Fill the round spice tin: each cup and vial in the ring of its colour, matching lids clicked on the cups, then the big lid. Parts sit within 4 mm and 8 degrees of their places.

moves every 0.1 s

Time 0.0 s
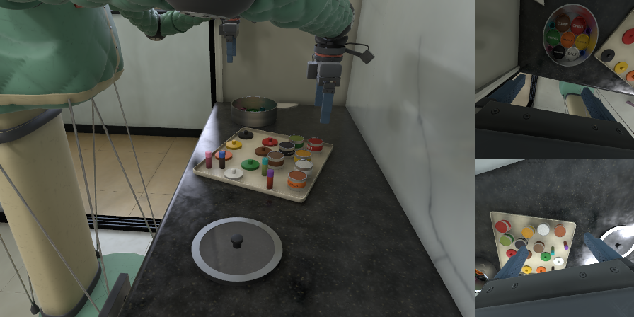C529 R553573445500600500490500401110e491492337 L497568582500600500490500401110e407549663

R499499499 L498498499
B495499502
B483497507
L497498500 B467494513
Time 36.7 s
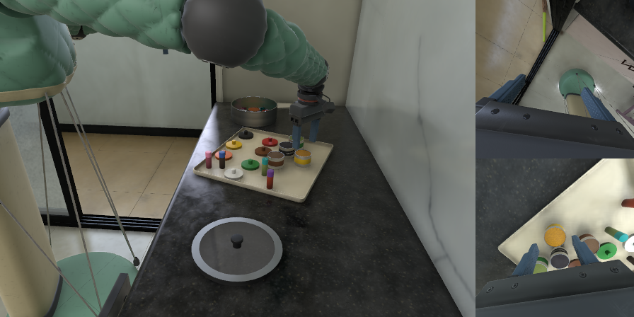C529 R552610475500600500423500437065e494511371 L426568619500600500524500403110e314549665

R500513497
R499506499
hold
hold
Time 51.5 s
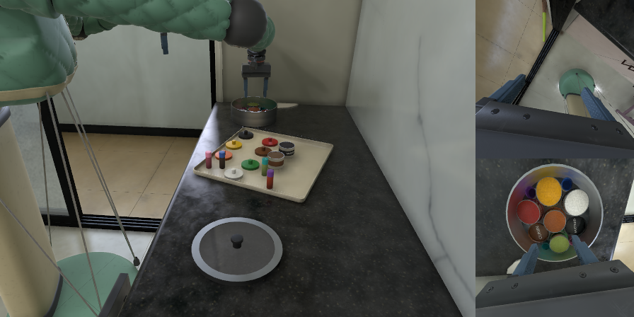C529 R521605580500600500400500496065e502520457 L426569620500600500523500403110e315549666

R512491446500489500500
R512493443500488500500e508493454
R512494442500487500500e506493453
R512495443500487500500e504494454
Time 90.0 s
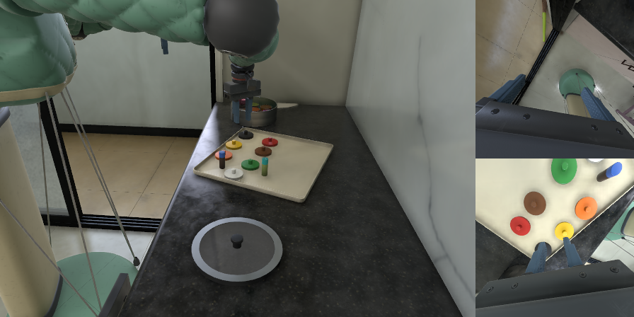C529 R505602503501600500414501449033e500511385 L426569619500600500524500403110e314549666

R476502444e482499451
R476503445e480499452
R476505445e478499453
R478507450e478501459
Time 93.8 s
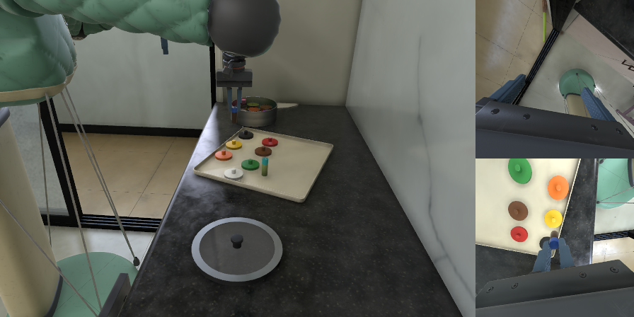C529 R500595515500600500400500505016e502512391 L426569619500600500524500403110e314550666

R511495550500519500500
R510497549501518499500
R510498550501519499500
R510499549501519499500
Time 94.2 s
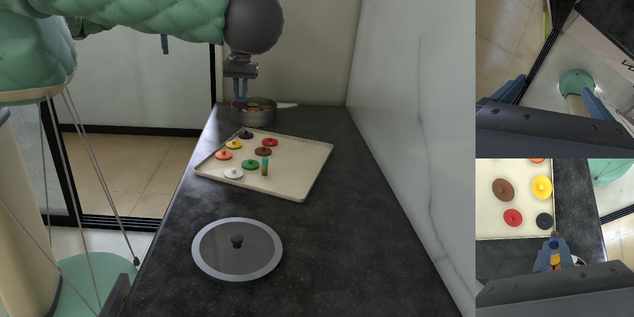C529 R505594536500600500405500532016e505515412 L426569620500600500524500403110e314549666

R510501547500516499500e502506551
R508504541500512500500
R506505531501508500500
R504506517
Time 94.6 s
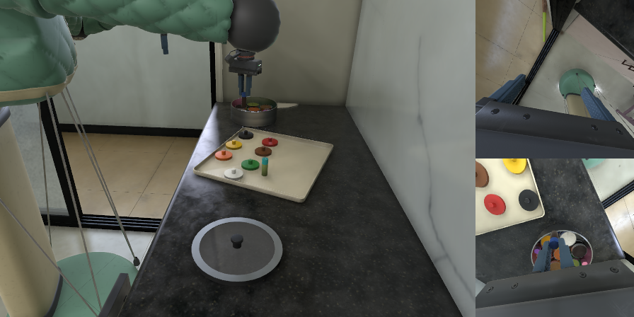C529 R509596554499600500413500549016e506517429 L426569620500600500523500403110e314549666

R502504506
R500502501
hold
hold
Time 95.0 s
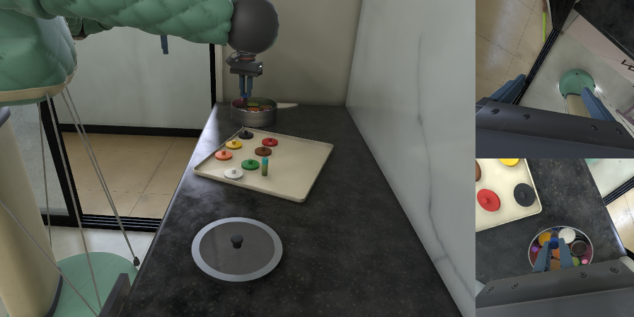C529 R510597556500600500413500550016e506518431 L426568619500600500524500403110e314549666

hold
hold
R499505499
R499512499
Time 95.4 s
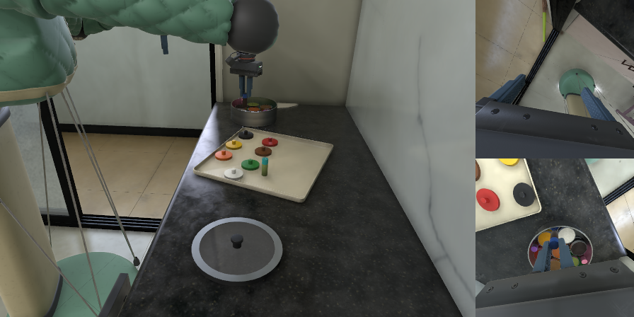C529 R510598556500600500413500549016e506519431 L426569620500600500524500403110e314549666

R499523499
R500529499
R500528498
R499521499
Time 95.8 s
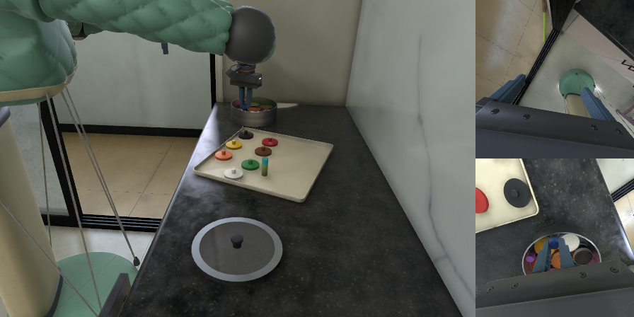C529 R510609556499600500413499549016e504525432 L426569620500600500524500403110e314549666

R499515499500500499500
R499512499
R499506498
hold
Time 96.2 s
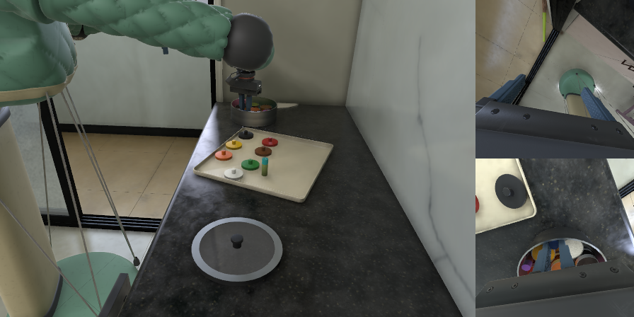C529 R510615556500600500413500549016e504528433 L426569620500600500524500403110e314549666

hold
R500499499500500500510
R500499499500500500506
hold
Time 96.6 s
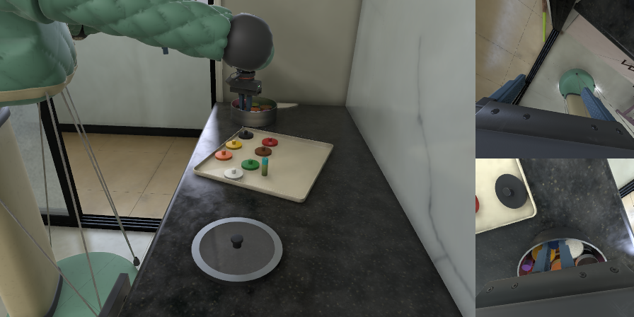C529 R510615556500600500413500549026e504528433 L426569619500600500524500403110e314549666

hold
hold
hold
R499497499
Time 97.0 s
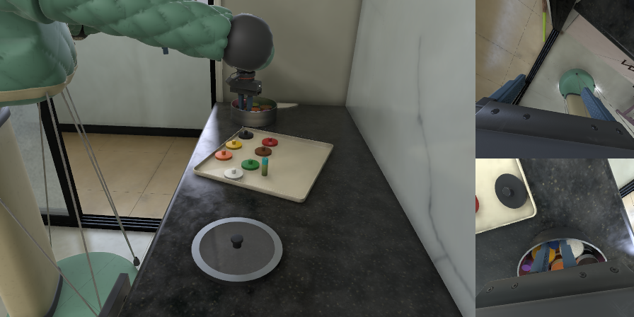C529 R510615556500600500413500549022e503528433 L426569620500600500524500403110e314549666

R499492499
R499487498
R500482496
R500481491
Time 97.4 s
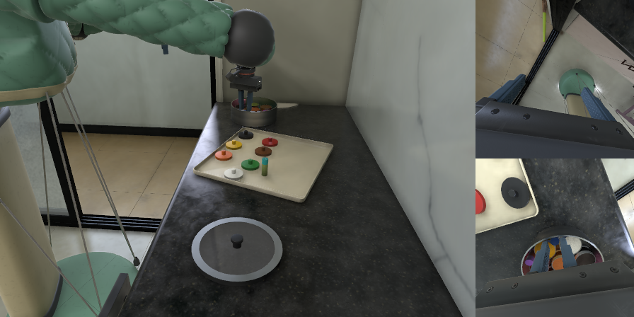C529 R510610555500600500413500549022e504526432 L426569620500600500524500403110e314549666

R502481479
R503484466500500500511
R505487453
R505490447e499492455
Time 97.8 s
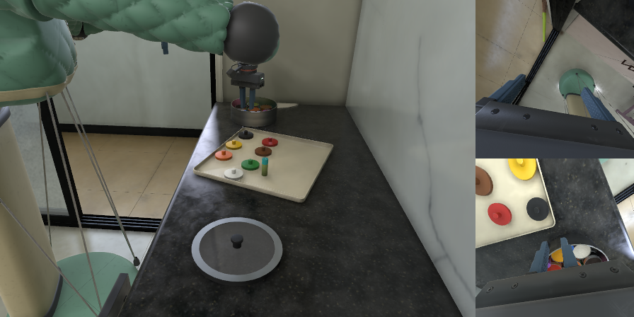C529 R512604540501600500413500549033e505522419 L426569619500600500524500403110e314549666

R506493444e497492453
R507494443e495492453
R506496443e493493454
R506497444
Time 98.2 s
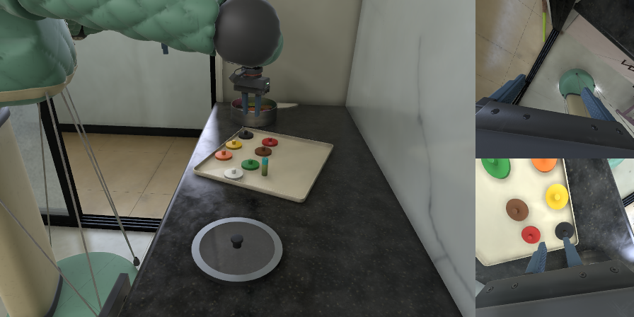C529 R514602517501600500413500549033e502517397 L426568619500600500524500403110e314549666

R506499444
R507499443
R506500444
R506500443
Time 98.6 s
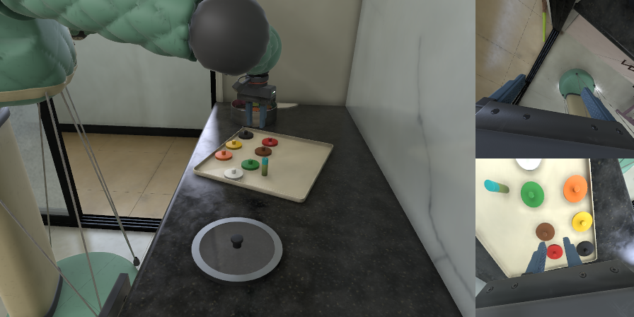C529 R517603494501600500413500549033e496515376 L426568619500600500524500403110e314549666

R506502444e482494459
R506502445e481493460
R506504444e479495461
R505506446e478499464
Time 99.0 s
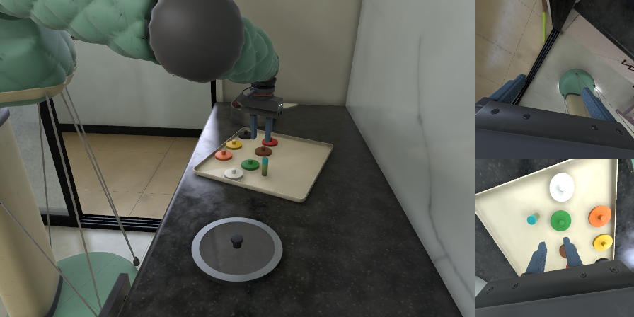C529 R519604474500600500413500549033e486513357 L426569619500600500524500403110e314550666

R505507454e481499471
R504509463e486499480
R503510476e492503490
R501509488
